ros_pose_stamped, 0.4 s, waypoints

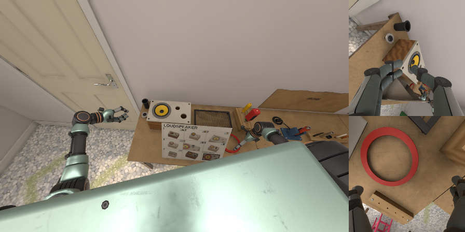R 281 -559 846, 0 0 -100, 43 -90 0, 126, tips 0 -95 132, 12 93 134, -12 94 134. L 576 208 1030, 41 -68 -61, 32 -52 79, 17, tips 0 17 145, 12 -16 147, -12 -17 147. Base. Camera 119 -15 1670, 50 -11 -86, -21 -98 0
right_pose: {position: {x: 0.2811, y: -0.5588, z: 0.8461}, orientation: {x: -0.975, y: -0.223, z: -0.001, w: 0.002}}
right_gripper: {position: 0.1261}
right_thumb: {thumb_x: 0.0000, thumb_y: -0.0947, thumb_z: 0.1322}
right_index: {index_x: 0.0115, index_y: 0.0929, index_z: 0.1341}
right_middle: {middle_x: -0.0115, middle_y: 0.0938, middle_z: 0.1339}
left_pose: {position: {x: 0.5764, y: 0.2077, z: 1.0304}, orientation: {x: 0.864, y: 0.243, z: 0.116, w: 0.425}}
left_gripper: {position: 0.0167}
left_thumb: {thumb_x: 0.0000, thumb_y: 0.0173, thumb_z: 0.1450}
left_index: {index_x: 0.0115, index_y: -0.0165, index_z: 0.1468}
left_middle: {middle_x: -0.0115, middle_y: -0.0165, middle_z: 0.1468}
base: {forward: 0.0000, left: 0.0000, turn_left: 0.000}

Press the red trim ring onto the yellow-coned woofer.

right_pose: {position: {x: 0.3039, y: -0.5484, z: 0.8461}, orientation: {x: -0.999, y: -0.033, z: -0.012, w: 0.014}}
right_thumb: {thumb_x: 0.0000, thumb_y: -0.0950, thumb_z: 0.1320}
right_index: {index_x: 0.0115, index_y: 0.0941, index_z: 0.1342}
right_middle: {middle_x: -0.0115, middle_y: 0.0946, middle_z: 0.1327}
left_pose: {position: {x: 0.5767, y: 0.2073, z: 1.0304}, orientation: {x: 0.864, y: 0.243, z: 0.116, w: 0.425}}
left_gripper: {position: 0.0163}
left_thumb: {thumb_x: 0.0000, thumb_y: 0.0175, thumb_z: 0.1450}
left_index: {index_x: 0.0115, index_y: -0.0164, index_z: 0.1469}
left_middle: {middle_x: -0.0115, middle_y: -0.0164, middle_z: 0.1469}
base: {forward: -0.0002, left: -0.0001, turn_left: 0.000}
